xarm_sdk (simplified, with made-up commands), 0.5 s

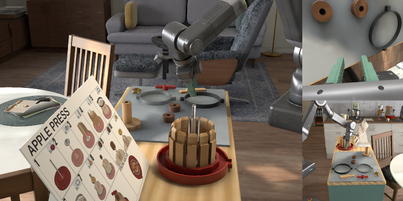R 360 354 128, -3 -45 -89, 37 -84 41, 33. Base. Camera -258 1418 561, 56 -74 -36, -80 -60 -1
arm.set_servo_cartesian([359.7, 353.9, 127.8, 155.5, 10.8, 18.8])
arm.set_gripper_position(255)
base.move(0.0, 0.0, 0.0)

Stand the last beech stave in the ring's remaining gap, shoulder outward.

arm.set_servo_cartesian([444.9, 265.9, 109.6, 160.2, 26.9, 23.5])
base.move(0.0, -0.2, 0.0)
